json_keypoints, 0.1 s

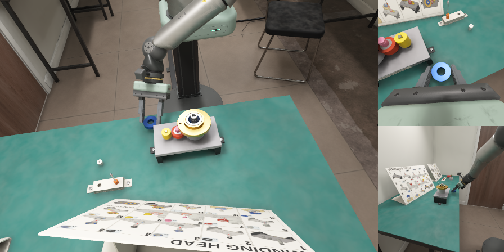R 547 -190 44, 64 -23 -73, -34 -94 0, 48. Base. Camera 1053 -98 643, -61 4 -80, 14 99 -6
{"arm": {"points": [470.3, -162.3, 131.6, 558.6, -158.3, 43.5, 535.1, -222.5, 43.6]}, "base": [0.0, 0.0, 0.000]}

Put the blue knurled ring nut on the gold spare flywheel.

{"arm": {"points": [470.3, -162.7, 177.6, 556.9, -161.0, 89.5, 538.3, -216.5, 89.6]}, "base": [0.0, 0.1, 0.000]}
